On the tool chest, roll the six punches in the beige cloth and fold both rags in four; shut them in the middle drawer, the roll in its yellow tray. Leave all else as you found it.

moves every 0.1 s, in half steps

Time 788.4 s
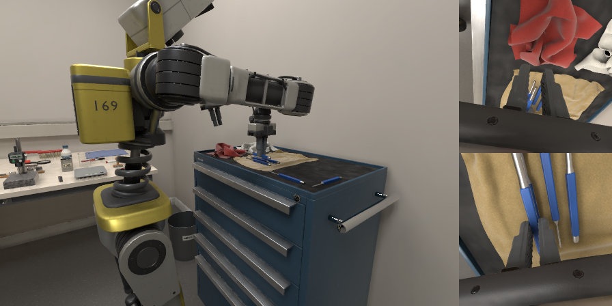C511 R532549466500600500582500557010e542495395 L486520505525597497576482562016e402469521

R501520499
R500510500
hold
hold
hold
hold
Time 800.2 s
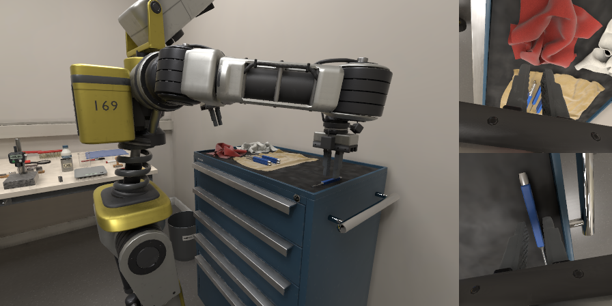C511 R576551408500600500556500417019e550494341 L487520505525597497576483562016e402468520

R501518499500502500500
R500514500
R499514501
hold
R500502500
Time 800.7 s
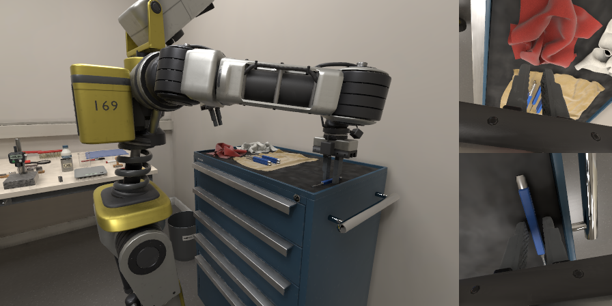C511 R576554408500600500556500417019e550496341 L487520505525597497576483562016e402468520

hold
hold
R500500500500500500481
hold
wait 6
R500480500
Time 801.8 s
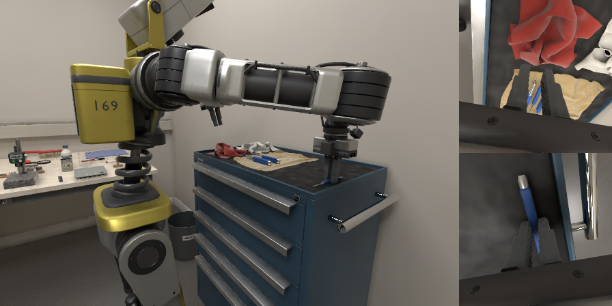C511 R576554408500600500556500417009e550496341 L487520505525597497576483562016e402468520

R500458500
R500448500
R497452503499496499500
R485470524500484500500
R471490547500470500500
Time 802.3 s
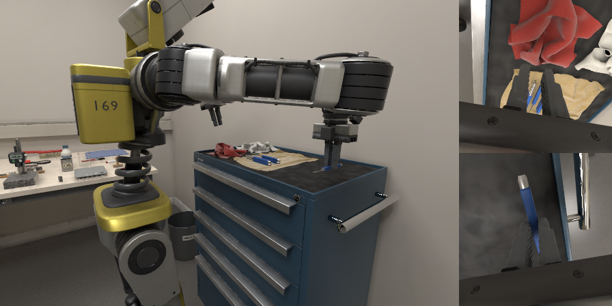C511 R575544410500600500560500420009e550492342 L487520505525597497576482562016e402468520

R463498559500462500500
R461500560500462500500
R461500557500462500500
R464500557500462500500
R464500557500462500500
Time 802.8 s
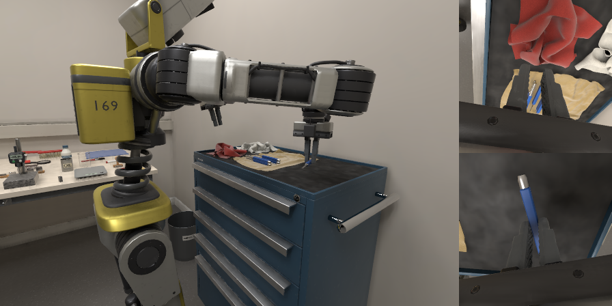C511 R565544426500600500584500446009e552493355 L487520505525597497576483562016e402468520

R463500559500462500500
R461498557501462501500
R461498557501462501500
R463500559501462499500
R463500559501462499500
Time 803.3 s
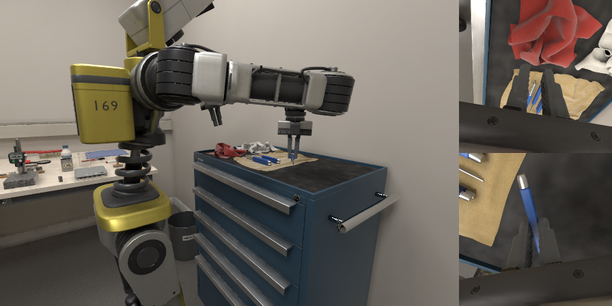C511 R555544442500600500598500479009e551493370 L487520505525597497576482562016e402468520

R464500557500464500500
R464498557500464500500
R461498557500462500500
R461500557500462500500
R461500557500462500500
